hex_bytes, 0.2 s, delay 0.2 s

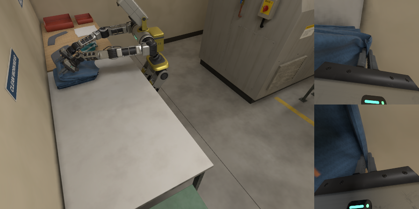R -879 847 1373, -79 47 -40, -42 -88 -21, 8. L -790 848 1198, -79 47 -40, -42 -88 -21, 7. Base. Camera 973, -1 71 70, 100 1 0

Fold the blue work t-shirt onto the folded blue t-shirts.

7FC80681E7CF80B80BEE380C7F981D7D87FF804F56800800800
